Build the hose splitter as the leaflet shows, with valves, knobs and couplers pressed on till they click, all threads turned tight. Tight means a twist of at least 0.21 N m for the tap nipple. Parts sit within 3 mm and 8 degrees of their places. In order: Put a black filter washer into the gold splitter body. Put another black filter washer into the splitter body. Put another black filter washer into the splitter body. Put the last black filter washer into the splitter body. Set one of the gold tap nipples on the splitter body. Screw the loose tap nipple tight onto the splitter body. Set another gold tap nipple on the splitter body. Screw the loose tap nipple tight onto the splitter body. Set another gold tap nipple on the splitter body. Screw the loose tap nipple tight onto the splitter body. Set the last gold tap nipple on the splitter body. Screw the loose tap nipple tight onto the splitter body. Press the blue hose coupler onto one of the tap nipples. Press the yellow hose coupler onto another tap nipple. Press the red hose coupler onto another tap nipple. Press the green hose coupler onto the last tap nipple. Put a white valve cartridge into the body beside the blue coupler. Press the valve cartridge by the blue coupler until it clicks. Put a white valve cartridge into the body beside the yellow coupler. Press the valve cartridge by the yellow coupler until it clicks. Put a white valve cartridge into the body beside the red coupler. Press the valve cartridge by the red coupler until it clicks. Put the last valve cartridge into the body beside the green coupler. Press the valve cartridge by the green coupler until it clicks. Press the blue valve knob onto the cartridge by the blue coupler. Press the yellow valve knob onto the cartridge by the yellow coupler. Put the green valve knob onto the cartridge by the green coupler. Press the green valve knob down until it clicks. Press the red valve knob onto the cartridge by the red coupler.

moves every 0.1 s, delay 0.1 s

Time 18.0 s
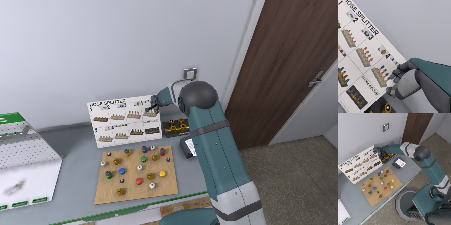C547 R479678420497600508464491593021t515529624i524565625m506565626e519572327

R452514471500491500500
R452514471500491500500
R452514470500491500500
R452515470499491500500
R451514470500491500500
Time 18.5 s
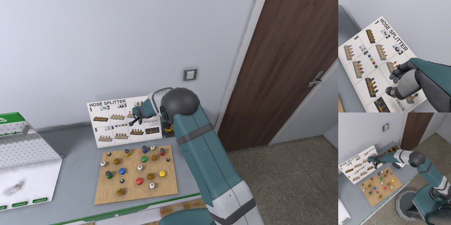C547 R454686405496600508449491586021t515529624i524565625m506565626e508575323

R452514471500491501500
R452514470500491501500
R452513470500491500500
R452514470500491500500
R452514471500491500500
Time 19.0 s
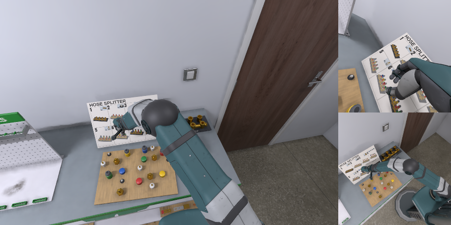C547 R430693390495600507436491576021t515529624i524565625m506565626e496581319

R453516471500492501500
R458525474500493501500
R466533478500494500500
R479535486500496500500
R491530494
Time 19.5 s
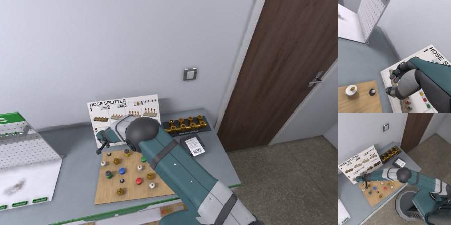C547 R409705378494600506426492567021t515529624i524565625m506565626e484593315

R498518498
hold
hold
hold
hold
hold
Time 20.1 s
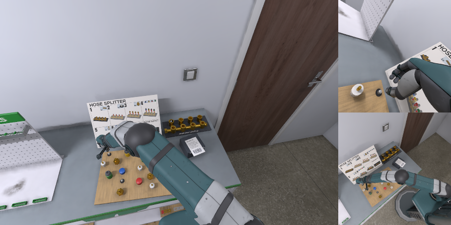C547 R408712377494600506426491567021t515529624i524565625m506565626e482600315

hold
R501509500
R501520499
R501529499
R501530499
R502526499
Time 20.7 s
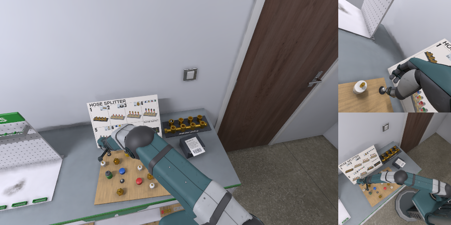C547 R408719377494600506426492567021t515529624i524565625m506565626e481606316

R501519500
R500510500
hold
R500499500
hold
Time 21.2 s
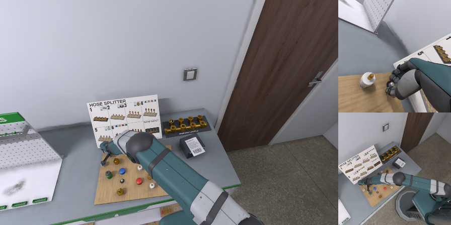C547 R409727377494600506426492567021t515529624i524565625m506565626e480613317

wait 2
Rt500505500i500497501m500494500
hold
Ri500495500m500494500
Rt500504500i500493500m500494500
Rt500504500i500494500m500494500
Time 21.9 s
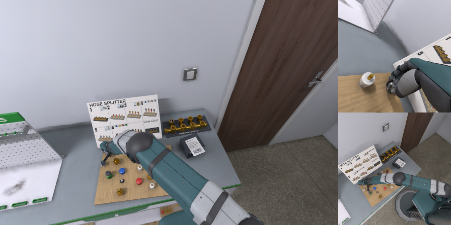C547 R409727377494600506426491567012t516533624i524561626m506559626e480613317

Rt500504500i500494500m500494500
Rt499499500i500493499m500499499
Rt500503499i499498499m500497498
Rt500508498i499498499m500496498
Ri499500499
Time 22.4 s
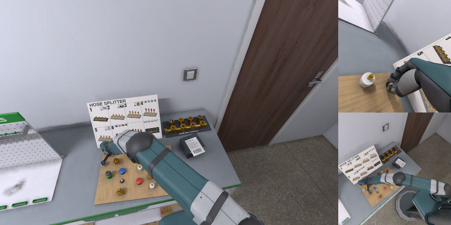C547 R409727377494600506426491567005t515535625i524554625m507555626e480613317

hold
Rt500506498i499498499m499496498
hold
hold
R500486500
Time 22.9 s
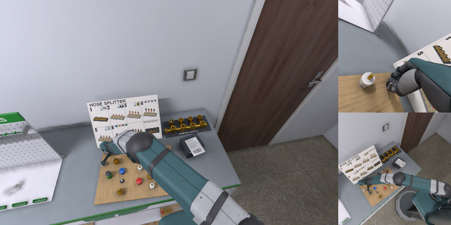C547 R409727377494600506426491567004t516536624i524555625m506555626e480613317

R501470501
R506456503500501500500
R513453506500502500500
R526459514500504500500
R538471521500507500500t500507498m500495498
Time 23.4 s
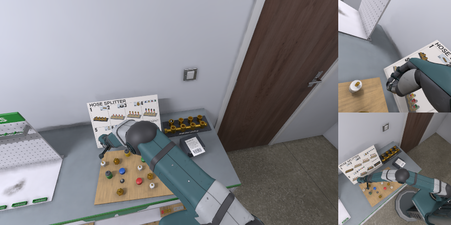C547 R412709379493600507427491568004t516536624i524555625m506555626e483599316

R546481526499508500500t500508497i500497499
R548486527499509499500
R549488528499509499500
R549488528500509500500
R550488528500509500500t499507498
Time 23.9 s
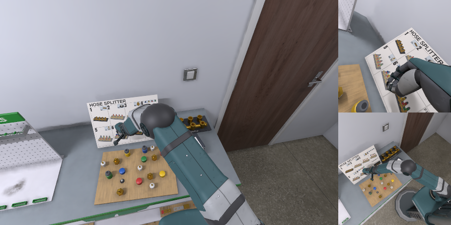C547 R436700392494600507439491579003t516537624i524554625m506555626e494586321

R550488528500509500500t499506498
R550488528500509499500t499505499
R550487528500509499500i499498500
R551487528500510500500i499499500m500496498
R550488528500510500500
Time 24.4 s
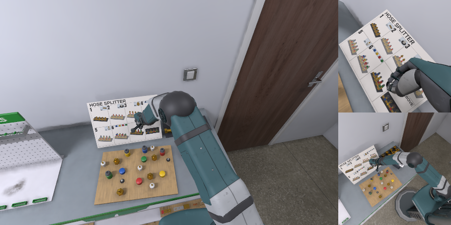C547 R463693407496600508454491589004t516536624i524554625m506555626e509578326

R550488528500509500500
R550488528500509499500
R550487528500509500500
R550488528500509500500
R550488528500509500500
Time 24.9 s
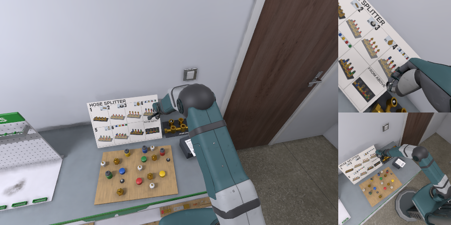C547 R486687420497600508468491594004t516536624i524555626m507555626e519576329

R551488527500509500500
R550488527500509500500
R550489527500508500500
R548497526500508500500
R543508524500507500500
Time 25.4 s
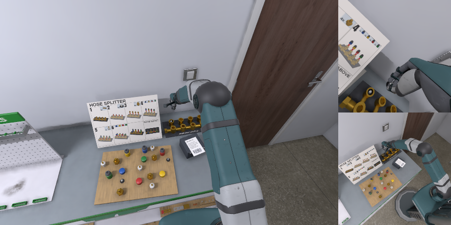C547 R511682434498600508484491598004t516536624i524555626m507555626e530577333

R531522517500505500500
R519533510
R510538504501501500500
R504538501
R501537500
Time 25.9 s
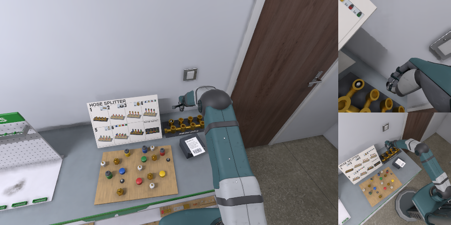C547 R522698440499600508491492599004t516536624i524555626m507555626e536591340

R501537500
R500534500
R500529500
R500517499
hold
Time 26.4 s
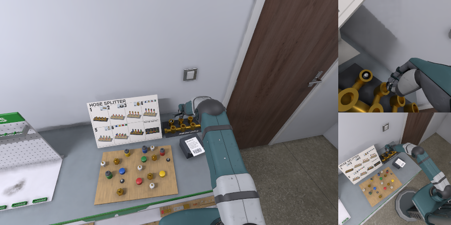C547 R522713440499600508491492599004t516536624i524555626m507555626e535602343

hold
R500500500500500500500
hold
hold
hold
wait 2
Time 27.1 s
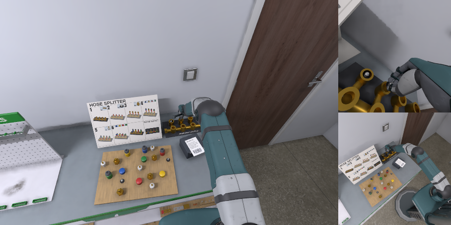C547 R522713440499600509490491599004t516536624i524555626m507555626e535603343

R500505499
R500511498
R500513499
R500510500
hold
hold
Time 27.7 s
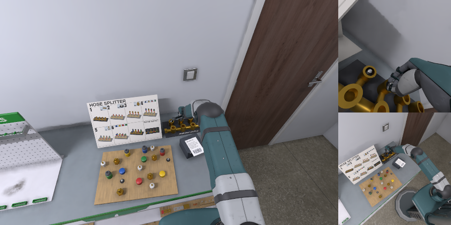C547 R522718440499600509490491599004t516536624i524555626m507555626e535606344

Rt498507498i500498499m499495498
Rt498507497
Rt499506498m500496498
Rt500502499i500499500m500499499
R501500500t500499500i500502500m501501500
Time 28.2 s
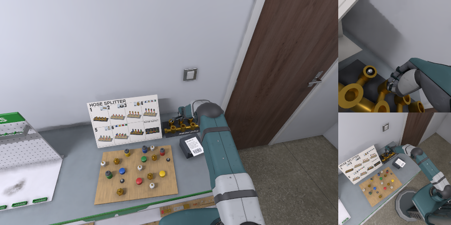C547 R522718440499600509491491599003t515537624i524555625m506555626e535607344

Rt500496500i500504500m500503500
Rt500494500i500505500m500505500
Rt500490500i499510500m500510499
Rt500490500i500507500m500507499
Rt500497501i500504500
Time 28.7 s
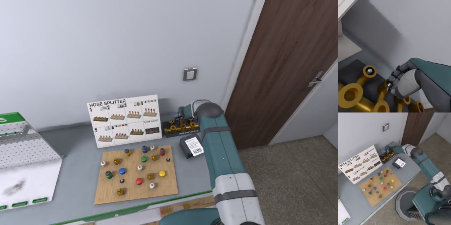C547 R522718440499600509491491599015t515531624i524561625m506561626e535606344

hold
Rt500503500
hold
hold
R498487498m500499500
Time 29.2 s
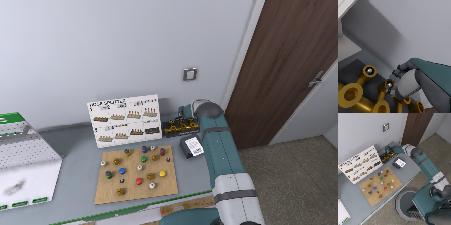C547 R522718440499600509491491599022t515529624i524565625m506565625e535606344

R494476493500499500500
R483478480500496499500
R472490466500494499500
R466498459500493499500
R464500457500492499500
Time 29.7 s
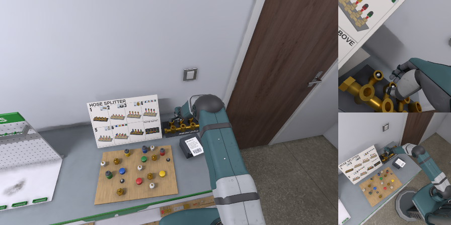C547 R514710430499600509484491598021t515529624i524565625m506565625e532595341

R464501457500491499500
R463501457499491499500
R463501457499491499500
R462501456500491500500
R463501456500490500500
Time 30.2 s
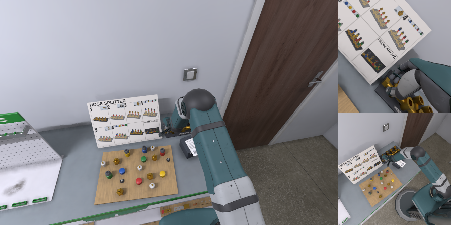C547 R496711407500600509469491595021t515529624i524565625m506565625e523585335

R463501457500490499500
R463501457499490499500
R462501456500489500500
R462501456500489500500
R463501456500488499500
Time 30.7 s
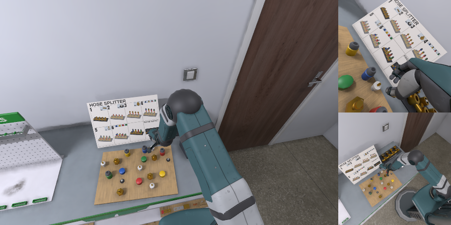C547 R478711385499599510452491587021t515529624i524565625m506564625e511580328

R463500456500488499500
R463501456500488500500
R463501456500488500500
R463501456500488500500
R462500455500487499500
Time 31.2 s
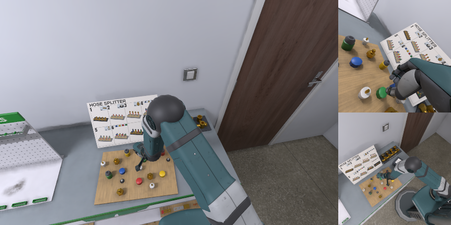C547 R459711363498599511434491574021t515529624i524565625m506564625e499577319

R462500455500487499500
R463501456500487500500
R465501457500487500500
R470501463500489500500
R477500472500492500500
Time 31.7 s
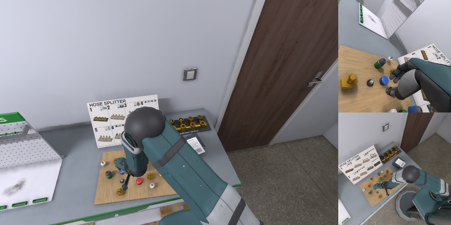C547 R441712341497599511418491557021t515529624i524565625m506564625e488577308

R487500484
hold
hold
hold
R499500499500500500500
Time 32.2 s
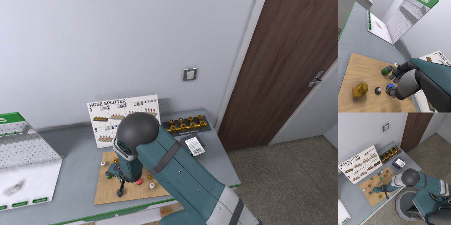C547 R437712336496599510416491553021t515529624i524565625m506564625e484577304

hold
hold
hold
R501509500
R501519500
R501528500
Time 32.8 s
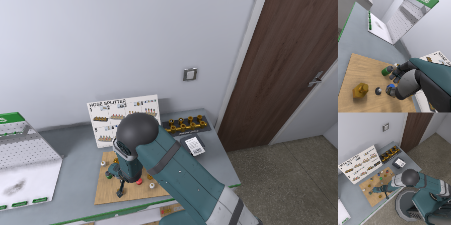C547 R436713336496599510416491553021t515529624i524565625m506564625e484578304

R501531500
R501526500
R500518500
R500509500
hold
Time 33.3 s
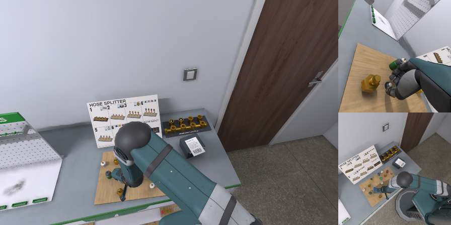C547 R437727336496599510416492553021t515529624i524565625m506564625e479591308

hold
hold
Rt500504500i500495500m500496500
hold
Ri500495500m500496500
Rt500504500i500495500m500496500
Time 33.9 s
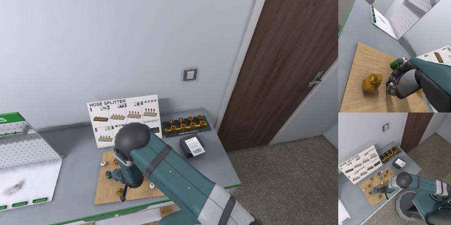C547 R437727336496599510416491553014t516532624i524561625m506561625e479591308

Ri500495500m500496500
Rt499503500i500495500m500496500
Rt499504500i500494500m500495500
Rt499500500m499500500
Rt500503499i499499499m500499499
